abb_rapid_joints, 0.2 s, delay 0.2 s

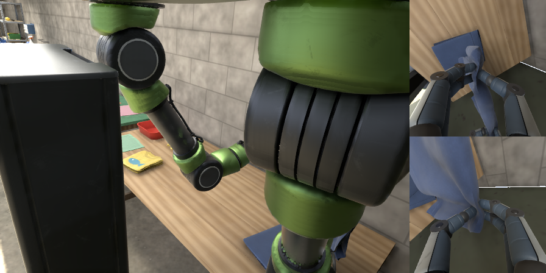R joints -19 20 97 -1 -107 36, 662 -89 353, 73 -17 -66, 62 -26 74, 2, tips 0 -9 142, 12 10 145, -12 10 145. L joints -7 26 88 18 -65 154, 709 109 352, 20 -4 -98, 84 -51 19, 2, tips 0 7 141, 12 -11 145, -12 -12 145. Torso joints 833. Base. Camera -146 -332 850, 58 71 -39, 79 -61 7
T_ROB_R: MoveAbsJ [-18.5,19.7,97.0,-1.1,-107.2,35.7], vmax, fine, tool0;
T_ROB_R: g_MoveTo 1.6;
T_ROB_R: Set_thumb [0.0,-8.8,141.8];
T_ROB_R: Set_index [11.5,9.8,145.0];
T_ROB_R: Set_middle [-11.5,9.9,145.0];
T_ROB_L: MoveAbsJ [-7.0,25.9,87.8,17.7,-65.5,154.3], vmax, fine, tool0;
T_ROB_L: g_MoveTo 1.6;
T_ROB_L: Set_thumb [0.0,7.3,141.3];
T_ROB_L: Set_index [11.5,-10.9,144.8];
T_ROB_L: Set_middle [-11.5,-11.8,144.7];
Set_torso [833.4];
Set_base [0.0,0.0,0.0];

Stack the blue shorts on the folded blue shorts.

T_ROB_R: MoveAbsJ [-18.4,19.6,97.3,-1.2,-107.3,35.6], vmax, fine, tool0;
T_ROB_R: g_MoveTo 0.0;
T_ROB_R: Set_thumb [0.0,10.8,131.2];
T_ROB_R: Set_index [11.5,-8.0,136.0];
T_ROB_R: Set_middle [-11.5,-7.4,136.5];
T_ROB_L: MoveAbsJ [-7.1,25.9,88.1,17.5,-65.6,154.4], vmax, fine, tool0;
T_ROB_L: g_MoveTo 0.0;
T_ROB_L: Set_thumb [0.0,-11.4,131.1];
T_ROB_L: Set_index [11.5,6.5,136.6];
T_ROB_L: Set_middle [-11.5,5.6,136.4];
Set_base [0.4,0.6,0.1];
